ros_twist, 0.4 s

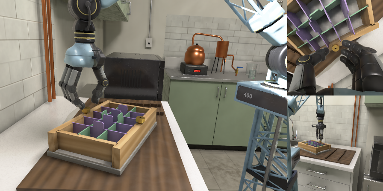R 749 -199 134, -1 0 -100, 97 25 -1, 36, tips 0 -30 176, 30 28 178, 0 29 178, -30 28 178. Camera 865 461 331, -42 -87 -26, -90 42 6

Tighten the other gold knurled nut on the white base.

twist: {linear: {x: 0.000, y: 0.000, z: 0.000}, angular: {x: 0.00, y: 0.00, z: 0.00}}
gripper: {position: 0.149}
thumb: {thumb_x: 0.000, thumb_y: -0.140, thumb_z: 0.003}
index: {index_x: 0.000, index_y: 0.205, index_z: -0.033}
middle: {middle_x: 0.000, middle_y: 0.143, middle_z: 0.000}
ring: {ring_x: 0.000, ring_y: 0.206, ring_z: -0.034}
